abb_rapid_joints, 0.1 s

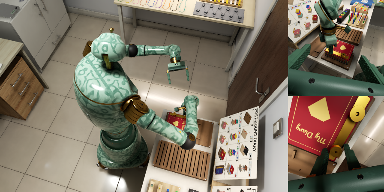R joints 54 54 -73 104 92 -95 -92, 416 -281 88, -1 1 -100, 17 99 0, 35. L joints 60 6 -52 66 -101 92 -112, 462 -105 273, -38 -83 -40, -86 48 -19, 110. Torso joints 373. Base. Camera -187 -711 1521, 27 44 -86, 84 -55 -2
T_ROB_R: MoveAbsJ [53.8,53.8,-72.5,104.0,92.3,-95.5,-92.4], vmax, fine, tool0;
T_ROB_R: g_MoveTo 35.2;
T_ROB_L: MoveAbsJ [59.9,6.0,-52.1,66.4,-101.5,92.4,-111.5], vmax, fine, tool0;
T_ROB_L: g_MoveTo 110.0;
Set_torso [372.8];
Set_base [0.0,0.0,0.0];

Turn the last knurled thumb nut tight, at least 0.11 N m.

T_ROB_R: MoveAbsJ [53.6,53.6,-72.2,103.9,92.5,-95.9,-118.6], vmax, fine, tool0;
Set_base [-0.1,0.0,0.0];
